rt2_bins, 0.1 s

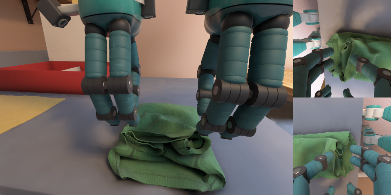R 332 -43 891, -4 7 -100, -100 0 4, 28, tips 0 -23 145, 12 22 147, -12 22 146. L 341 59 890, -5 -8 -100, 100 -1 -5, 28, tips 0 23 146, 12 -22 147, -12 -22 147. Base. Head 8 22. Camera 190 13 966, 92 13 -37, 14 -99 0

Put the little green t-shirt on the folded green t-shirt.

0 135 128 131 129 129 128 199 128 128 128 128 128 128 128 128 128 136 128 131 129 129 128 199 128 128 128 128 128 128 128 128 128 128 128 128 128 128
